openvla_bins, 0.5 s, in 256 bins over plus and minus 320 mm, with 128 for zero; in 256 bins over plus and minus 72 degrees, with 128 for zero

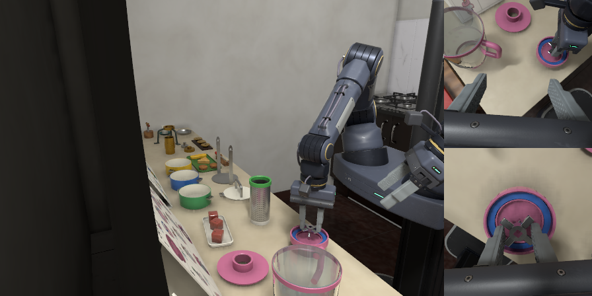R 245 214 906, 3 95 31, -91 -10 40, 33. L 349 95 695, -58 67 47, 36 -30 88, 80. Base. Camera 572, -3 -95 -31

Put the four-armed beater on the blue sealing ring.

128 128 129 128 128 128 60 128 128 129 128 128 128 185 128 128 128
